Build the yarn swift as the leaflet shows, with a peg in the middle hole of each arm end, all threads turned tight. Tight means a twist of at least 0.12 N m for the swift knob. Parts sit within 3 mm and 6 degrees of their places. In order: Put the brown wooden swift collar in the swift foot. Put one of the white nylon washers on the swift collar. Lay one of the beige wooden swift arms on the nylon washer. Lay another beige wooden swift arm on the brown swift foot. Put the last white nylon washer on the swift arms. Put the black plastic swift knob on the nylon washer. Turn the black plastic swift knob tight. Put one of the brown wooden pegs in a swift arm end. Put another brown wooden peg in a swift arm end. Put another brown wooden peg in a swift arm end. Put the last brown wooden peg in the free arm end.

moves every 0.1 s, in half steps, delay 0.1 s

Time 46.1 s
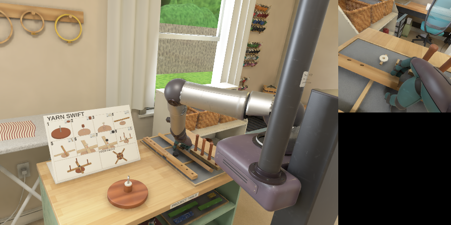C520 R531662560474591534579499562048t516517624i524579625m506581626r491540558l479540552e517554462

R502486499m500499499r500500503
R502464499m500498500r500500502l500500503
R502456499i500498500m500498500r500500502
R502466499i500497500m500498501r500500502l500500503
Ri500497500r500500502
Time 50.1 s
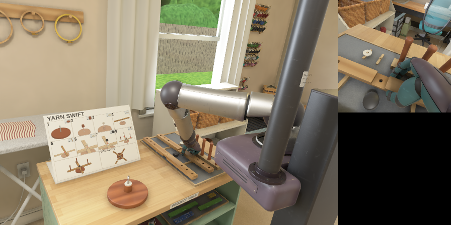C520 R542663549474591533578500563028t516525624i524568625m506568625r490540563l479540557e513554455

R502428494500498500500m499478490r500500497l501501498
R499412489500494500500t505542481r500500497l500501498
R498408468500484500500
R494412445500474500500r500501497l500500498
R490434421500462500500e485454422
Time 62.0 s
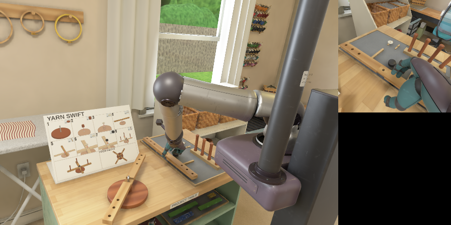C520 R516649521468590528565500576053t515513624i524580625m506581625r490540566l478539559e508540422

R524506527500538500500
R518504519500528500500
hold
R507500504
hold
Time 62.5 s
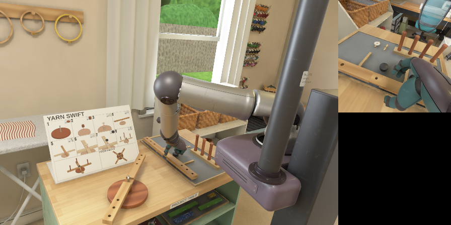C520 R520650525475591534580500560053t515513624i524580625m506581625r490540566l478539559e508541428

hold
hold
R504514518
R506528533
R507544537
R506552531
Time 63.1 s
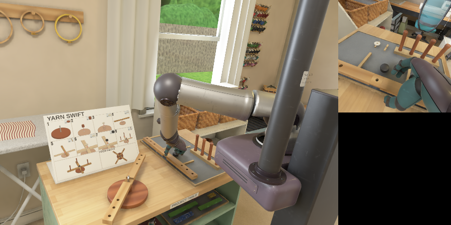C520 R521653529475591534580500559053t515513624i524580625m506581625r490540566l478539559e508543431

R504552518
R504546507
R504530501
hold
R502504499
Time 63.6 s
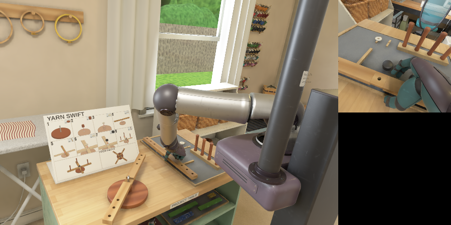C520 R521662532475591534580500559053t515513624i524580625m506581625r490540566l478539559e508553435

hold
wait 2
Rt500505500i500495500m500495500
hold
Rt500505500i500495500m500495500
Rt500504500i500495500m500495500
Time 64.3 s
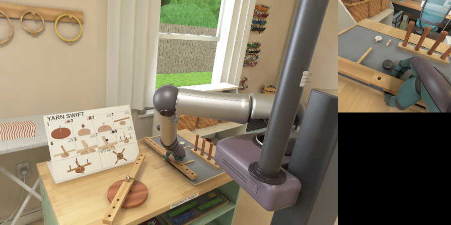C520 R521663532475591534580500559046t515516624i524577625m506577625r490540566l478539559e508553435

Rt500504500i500495500m500495500
Rt500504500i500495500m500495500
Rt500504500i500495500m500495500
Rt500504500i500497500m500495500
Rt500501500i500501500m500495500
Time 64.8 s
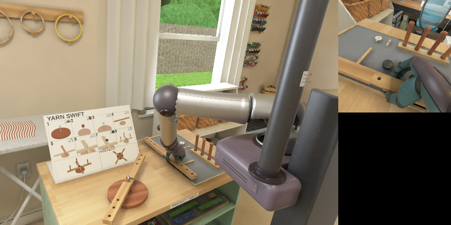C520 R521663532475591534580500559033t515522624i524570626m506570625r490540566l478539559e508553435

Rt500508499i499495499m500496499
Rt502525492i498487496m500489495r500500497l501501498
Rt504540484i497480493m500482491
R502488501t505542481i497479492m499480490r500500497l501501497
R502466501t505542481i497477492m499479490r500500497
R503442497r500500497l500500498
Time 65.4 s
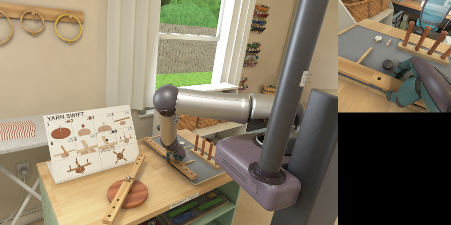C520 R521663532475591534580500560028t515525624i523568625m506567625r490540563l479540557e508553435

R504426491r500500497l500500498e503428495
R511426472500498500500r500500497l500500498
R523442442500496500500
R536460410500494500500r500501497l500501498
R544472387502492501500
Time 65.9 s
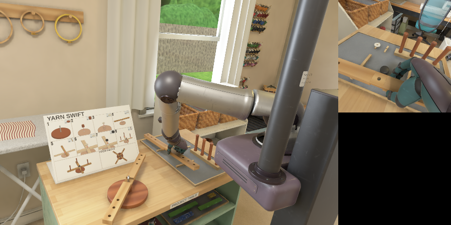C520 R522650528475591533580500560027t515525624i523567625m507567625r490540559l479540554e509541432

R543476375502488501500
R536476369500484500500r499501499l500501499
R518474366500480500500
R497474367500474500500
R471474375500468500500r500502499l500500499
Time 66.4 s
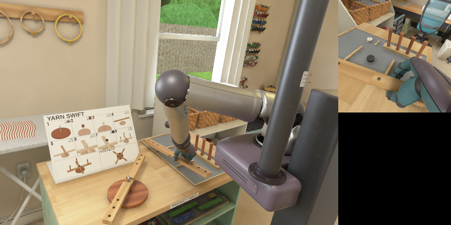C520 R529645503472591531574500567027t515525624i523567625m507567625r490542557l478542552e511536407

R443476386500460500500
R420478403500456500500
R398480422500454500500
R388480438499454502500
R387482450499456502500
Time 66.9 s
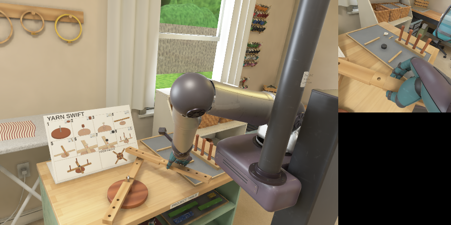C520 R517641480465591523553499585027t515525624i523567625m507567625r490543556l478542551e521532383

R395484460499460502500
R406486465500464500500
R417488470500470500500
R430488476500474500500
R445490482499480502500
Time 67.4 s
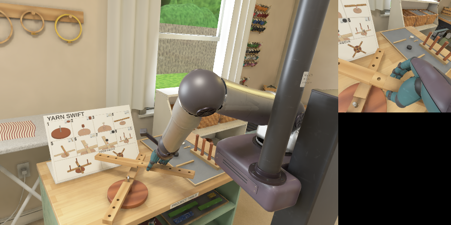C520 R495638471460591512528500596027t515525624i523567625m507567625r490543556l478542551e524529378

R456492485499482502500
R471494490
R483496494
hold
hold
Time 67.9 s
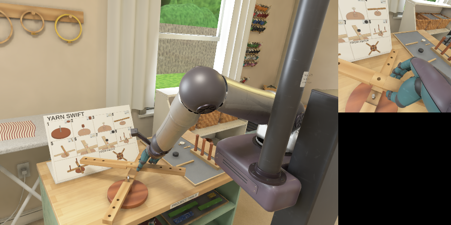C520 R486637468459591507517500599027t515525624i523567625m507567625r490543556l478542551e524528379

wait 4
R502498501
hold
hold
hold
R502498501t504542480i498478492m498479491
hold
hold
hold
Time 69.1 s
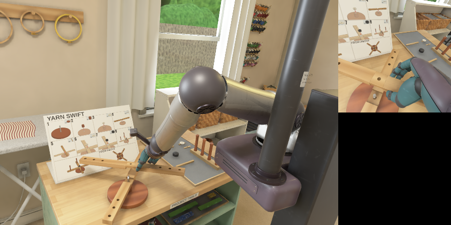C520 R486637468459591507517500599027t515525624i523567625m505567625r490543556l478542551e524528379

hold
Re498496506
Re498496506
Re498494508
Re498494508
Re497492510
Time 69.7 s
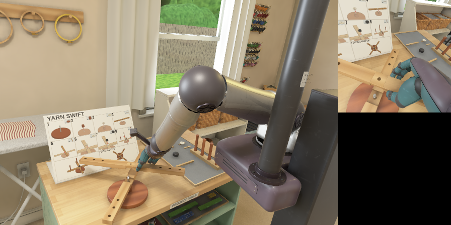C520 R485637468459591507517500599027t515525624i523567625m505567625r490543556l478542551e524528379

Re497490512
Re495486517
hold
R502500499501498502500e491472533
R504508485502498507500e487460550
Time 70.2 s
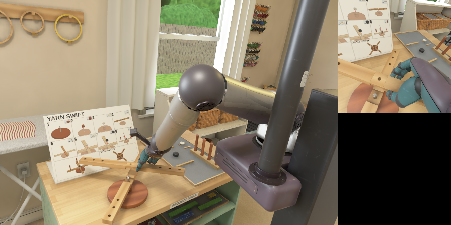C520 R485637468458591507517500599027t514525624i523567625m505567625r490543556l478542551e524527380

R505516472501498511500
R505520466501498513500
R502524469499496512500
R499526479
R501526490
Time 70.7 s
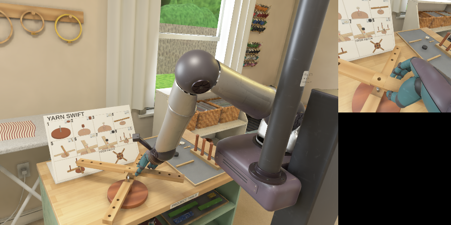C520 R485640463453588506515501599027t514525624i523567625m505567625r490543556l478542551e521520389

R501524496
R503524497
R502520499
R504518501
R504512501
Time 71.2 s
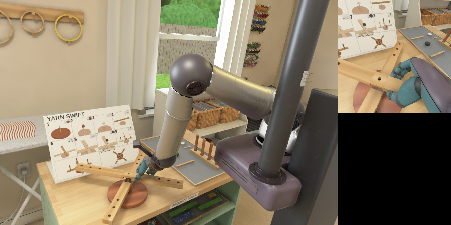C520 R485646462451587505514502599027t514525624i523567625m505567625r490543556l478542551e519524392

hold
hold
hold
R502500501501502496500
R500504500502502494500
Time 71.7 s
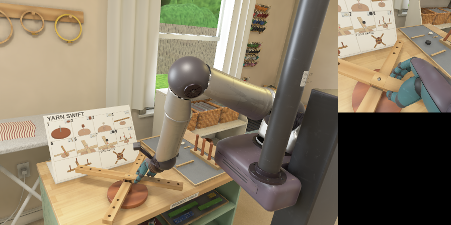C520 R485647462451587505514502599027t514525624i523567625m505567625r490543556l478542551e518525393

R501508498
R502510499501500496500
R502508501
R502508501501498498500
R503506503501488498500
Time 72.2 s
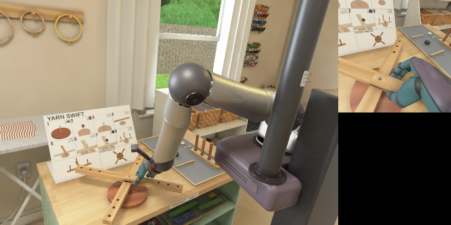C520 R485649462454589506514501599027t514525624i523567625m504568625r490543556l478542551e518528389

R503504503500482500500
R503502503500492500500
R504500499500510500500
R503498497500524500500e524538424
R502498494499528502500e522534433
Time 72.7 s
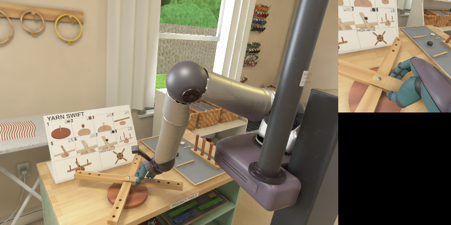C520 R485650462455589505512500599027t514525624i523567625m505568625r490543556l478542551e517528393

R499498496e517530451
R500498500499502502500e513526464
R501500504500486500500e501508496
R503500505500478500500
R501500504499474502500
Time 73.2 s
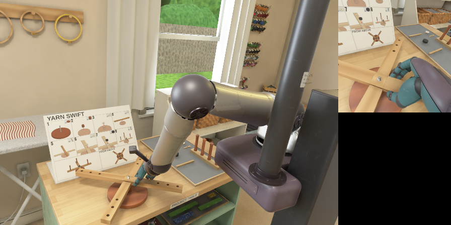C520 R484650462455589508517500599027t513525624i523567625m505568625r490543556l478542551e520533383

R499502502499488502500
R501504498499504504500
R502506494499510504500
R503508495500508506500
hold
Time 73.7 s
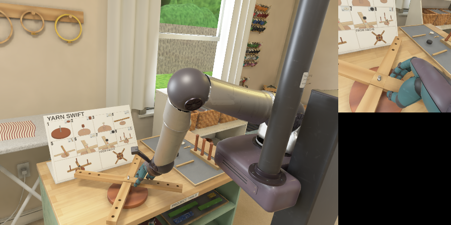C520 R484651462454588506513501599027t513525624i523567625m505568625r490543556l478542551e518531389

hold
R502500501
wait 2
R502500501t504525492i499487497m501488496
Rt500502500i500499500m500499500
Rt500498500i500502500m500502500
Rt500497500i500504500m499504500
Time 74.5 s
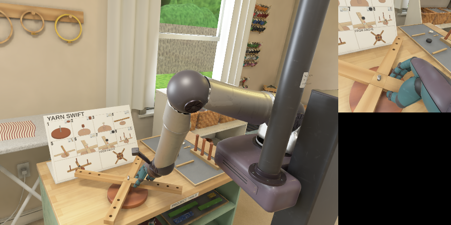C520 R484652462452588506514500599029t514524624i523568626m505568626r490543556l478542551e518532388

Rt500491500i500509500m500509500r500499502l500499501
Rt501492500i500508500r500498504l500499504
Rt501496500i500503500m501503500r500497505l501498506
Rt501501500r500499506
R504490501m501499500l500500502e505500487
